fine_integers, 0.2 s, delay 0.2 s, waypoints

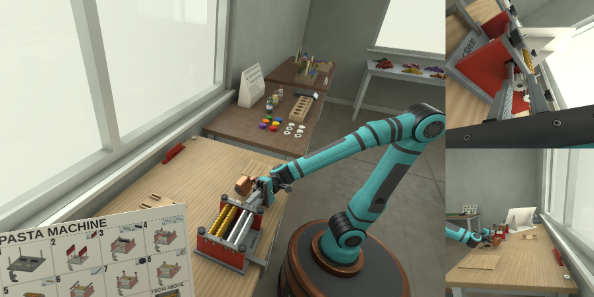R 465 378 80, 29 95 -7, 26 -1 97, 23. Base. Camera 302 1057 740, 33 -78 -53, -91 -42 6
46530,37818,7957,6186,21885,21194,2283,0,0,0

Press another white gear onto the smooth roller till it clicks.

46560,39300,7995,6157,21977,21060,23,0,-15,-6
